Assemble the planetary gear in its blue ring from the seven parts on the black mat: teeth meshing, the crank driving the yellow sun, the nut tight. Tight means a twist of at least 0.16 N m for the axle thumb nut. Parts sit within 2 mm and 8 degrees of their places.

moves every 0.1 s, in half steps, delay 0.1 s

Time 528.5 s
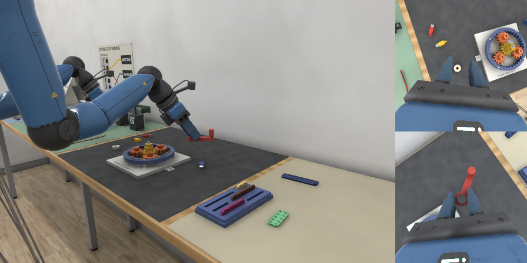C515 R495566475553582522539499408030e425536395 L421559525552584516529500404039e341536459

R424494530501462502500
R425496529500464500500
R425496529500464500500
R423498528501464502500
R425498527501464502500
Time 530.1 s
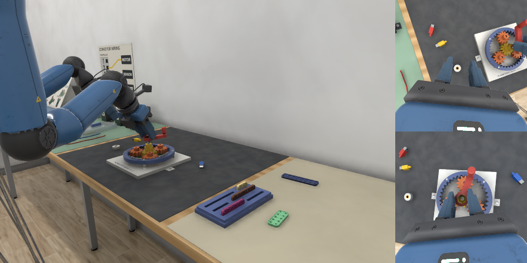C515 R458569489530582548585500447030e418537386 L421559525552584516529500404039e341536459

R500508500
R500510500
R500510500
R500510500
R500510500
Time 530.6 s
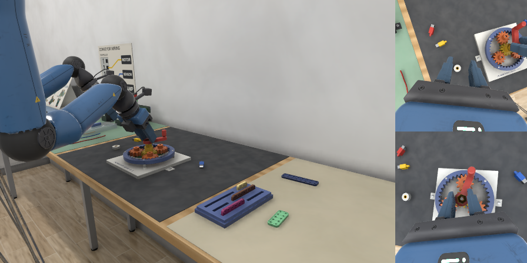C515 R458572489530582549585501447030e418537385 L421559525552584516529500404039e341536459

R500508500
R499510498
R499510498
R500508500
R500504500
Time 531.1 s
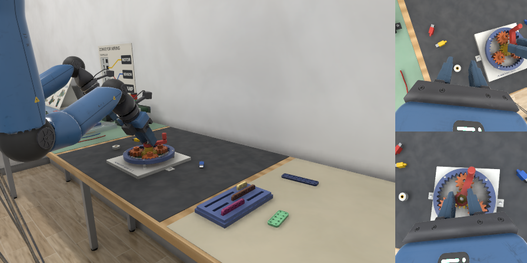C515 R458574489530582549585501447030e417537384 L421559525552584516529500404039e341536459

hold
hold
R500502500500500500512
hold
hold
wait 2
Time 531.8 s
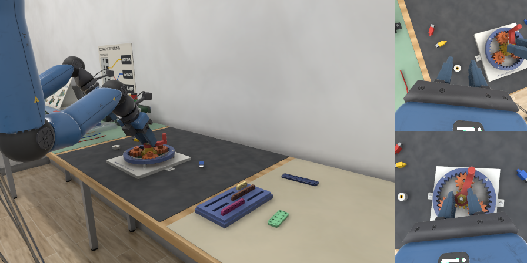C515 R458575489530582549585500447037e417537384 L421559525552584516529500404039e341536459

hold
hold
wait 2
R500486500 L500502500499500504514
R500468500 L497506499497500510500
R504446494 L497512499495498515500
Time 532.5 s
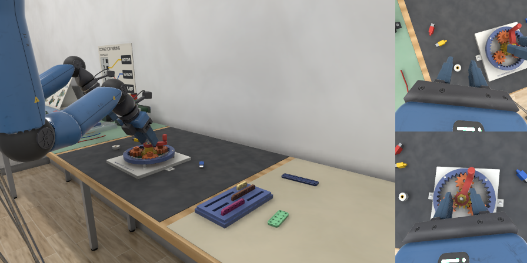C515 R458573489530582549585500447042e417537384 L421559525550585515529500404039e341536459

R513434483498504501500 L496516499493498522500
R536450457498514501500 L495522498491500527500
R557474433496526501500 L495524498492498531500
R568488418494530502500 L493522498491498533500
R571492415495530504500 L492522496491498533500
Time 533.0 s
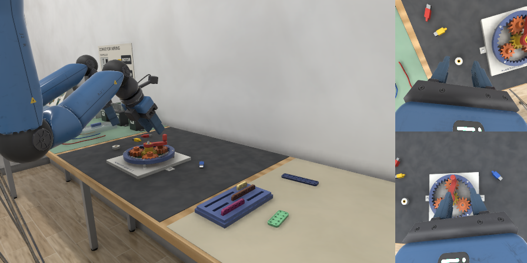C515 R467561478536583543577500436042e417537383 L419565524528595509530500405053e348534465

R569496413498532505500 L492522496490498531500
R567496416503532508500 L493522498489498529500
R566496419505532509500 L493526498492500524500
R566496419508532510500 L495534498495500517500
R562496424510532509500 L497532499499500509500
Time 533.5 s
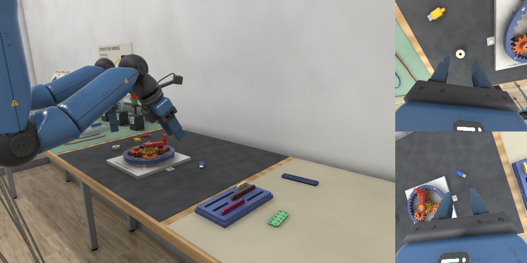C515 R486560456540585534555507417042e414537378 L418572524502600500531500405053e358531472

R553496434507528508500 L500526500
R538496452506520504500 L500516500500500500500
R525496470503512503500
R512498485501506502500
hold
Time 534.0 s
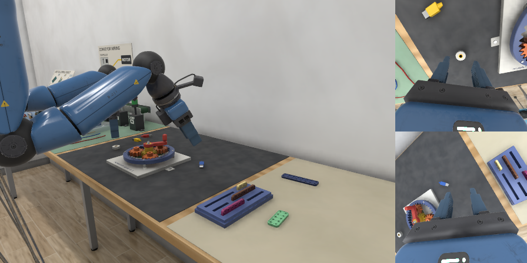C515 R497559442541586531538515409042e413537379 L417577524500600500532500405053e358531472

R500500500
hold
L499500498
L500508500
L500520500
L499532503
L499538503
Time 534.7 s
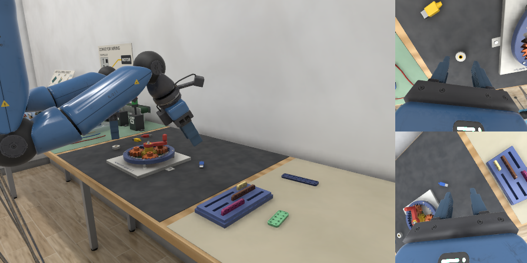C515 R497559442541586531538515409042e413537379 L417579524500600500532500405053e358531472

L500536500
L500530500500500500484
L500524500
L500520500
hold
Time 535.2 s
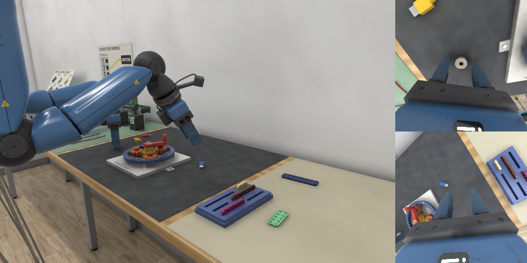C515 R497559442541586531538515409042e413537379 L417588524500600500531500405045e358531471

L500502500
hold
L500500500500500500463
hold
hold
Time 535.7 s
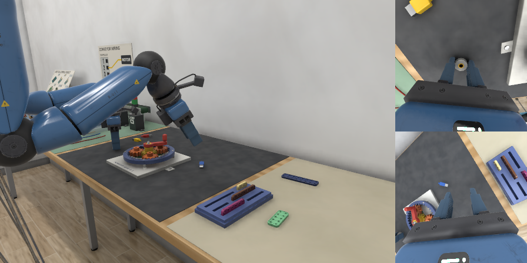C515 R497559442541586531538515409042e413537379 L417590524500600500532500405029e358531471

hold
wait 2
L500484500
L500466500
L503442497
L508422493
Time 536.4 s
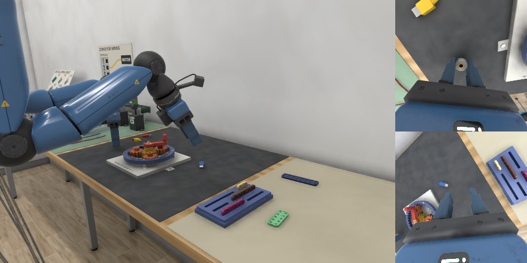C515 R497559442541586531538515409042e413537379 L417584524500600500532500405028e358531471

L528422473503508497500
L553432451504518494500
L567448438505522492500
L575460432505524492500
L578470427502524495500
